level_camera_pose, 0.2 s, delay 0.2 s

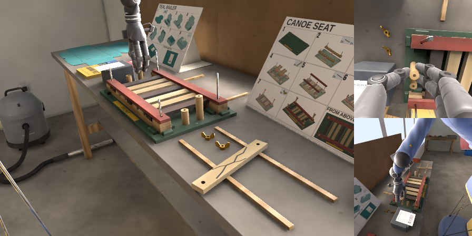R -181 344 1216, -1 100 0, 50 0 -86, 8, tips 0 -17 176, 15 14 178, -15 14 178. Base. Camera 1244, -3 43 90, 100 8 0
R455586554499600500550500414008t500500500i500500500m500500500 B500500500

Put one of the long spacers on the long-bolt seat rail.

R455582554499600500550500414000t500518492i500485494m500486494
